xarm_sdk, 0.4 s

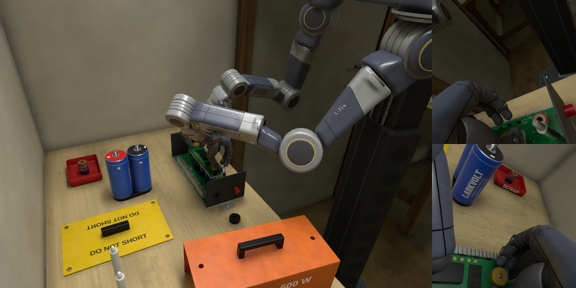R 479 -132 98, 1 0 -100, 99 -13 1, 29, tips 17 26 124, 23 68 124, 7 73 125, -10 41 59, -23 41 53. L 429 6 96, -1 -1 -100, 84 54 -1, 16, tips 26 -41 120, 23 -72 126, 6 -72 125, -10 -41 63, -22 -40 57. Base. Camera 566 731 611, -15 -84 -51, -99 16 3
right.set_servo_cartesian([479.1, -131.7, 98.0, 179.3, 0.1, 82.4])
right.set_gripper_position(255)
right.move_thumb(17.1, 26.4, 123.7)
right.move_index(23.1, 67.6, 124.5)
right.move_middle(6.9, 72.8, 125.2)
right.move_ring(-9.9, 41.5, 58.6)
right.move_little(-22.5, 40.9, 52.7)
left.set_servo_cartesian([429.0, 5.7, 95.9, -179.2, 0.0, 122.4])
left.set_gripper_position(144)
left.move_thumb(26.3, -40.7, 119.9)
left.move_index(23.4, -71.8, 125.6)
left.move_middle(6.3, -72.2, 125.4)
left.move_ring(-9.7, -41.2, 63.2)
left.move_little(-22.1, -40.0, 57.1)
base.move(0.0, 0.0, 0.0)

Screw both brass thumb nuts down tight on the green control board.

right.set_servo_cartesian([479.8, -132.4, 96.5, 179.6, 0.3, 82.6])
right.set_gripper_position(328)
right.move_thumb(14.6, 20.8, 124.7)
right.move_index(24.0, 73.2, 125.2)
right.move_middle(5.9, 72.1, 125.2)
right.move_ring(-9.9, 39.1, 63.4)
right.move_little(-21.4, 39.3, 57.6)
left.set_servo_cartesian([436.4, 5.4, 95.8, -179.8, 0.1, 122.4])
left.set_gripper_position(553)
left.move_thumb(-2.3, 5.8, 119.9)
left.move_index(23.4, -72.0, 125.6)
left.move_middle(5.9, -72.1, 125.5)
left.move_ring(-9.7, -41.2, 65.4)
left.move_little(-21.5, -40.1, 58.2)
